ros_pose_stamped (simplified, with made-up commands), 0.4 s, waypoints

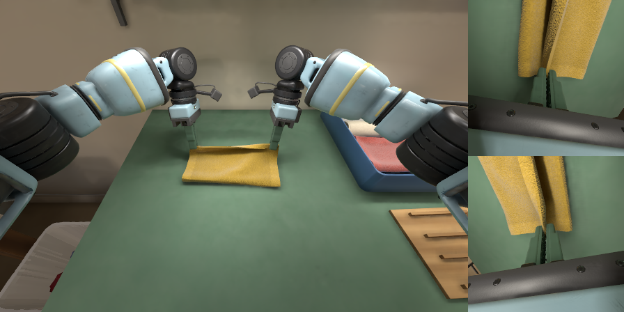R 585 -114 61, -31 13 -94, 94 -8 -33, 4. L 594 120 54, -34 -8 -94, -94 7 34, 3. Base. Head 0 48. Camera 221 0 415, 67 0 -74, 0 -100 0
right_pose: {position: {x: 0.5848, y: -0.1140, z: 0.0609}, orientation: {x: -0.732, y: -0.659, z: 0.075, w: 0.156}}
right_gripper: {position: 0.0039}
left_pose: {position: {x: 0.5938, y: 0.1203, z: 0.0541}, orientation: {x: 0.676, y: -0.715, z: -0.092, w: 0.152}}
left_gripper: {position: 0.0029}
base: {forward: 0.0000, left: 0.0000, turn_left: 0.000}
head: {pan: 0.000, tilt: 0.837}

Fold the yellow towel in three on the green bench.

right_pose: {position: {x: 0.5932, y: -0.1145, z: 0.0458}, orientation: {x: -0.732, y: -0.658, z: 0.079, w: 0.160}}
right_gripper: {position: 0.0011}
left_pose: {position: {x: 0.6014, y: 0.1195, z: 0.0392}, orientation: {x: 0.676, y: -0.714, z: -0.097, w: 0.156}}
left_gripper: {position: 0.0040}
